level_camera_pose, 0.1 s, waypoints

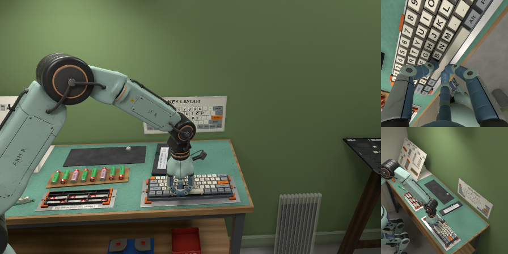R -30 673 721, -1 100 0, 6 0 -100, 10, tips 0 -21 147, 7 5 147, -7 5 147. Base. Camera 716, 0 50 86, 100 -1 0
R493668430499600500506500400010t500500500i500500500m500500500 B500500500

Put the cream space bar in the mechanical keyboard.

R493669430499600500506500400000t500505498i496496497m504496497
